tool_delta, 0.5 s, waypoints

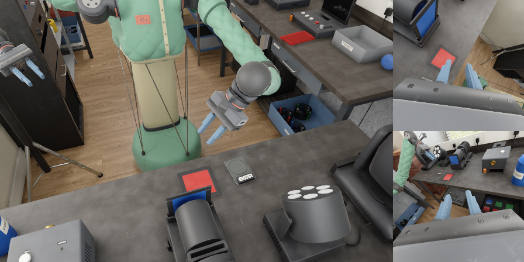R -536 503 733, 74 38 -56, -63 10 -77, 34. L 21 568 534, -57 81 -16, -58 -24 78, 34. Camera 788, -1 72 70, 100 2 0

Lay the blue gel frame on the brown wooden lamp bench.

R500500500 L538480534503488547500
